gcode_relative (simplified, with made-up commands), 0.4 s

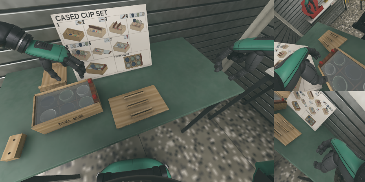R 380 -330 1001, 0 1 -100, 91 42 1, 30, tips 15 24 124, 24 69 125, 7 69 125, -10 40 66, -21 39 60. L 461 204 948, -1 -6 -100, -10 99 -6, 69, tips 15 -5 124, 24 -89 125, 6 -89 125, -10 -40 66, -21 -39 59. Base. Camera 147 -9 1257, 58 -8 -81, -10 -99 2

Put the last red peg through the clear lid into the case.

T1 G91 G1 X0.0 Y0.0 Z0.0 A0.0 B0.0 C0.0 S29.4
T2 G91 G1 X-23.1 Y36.0 Z15.4 A0.9 B0.5 C16.6 S70.1
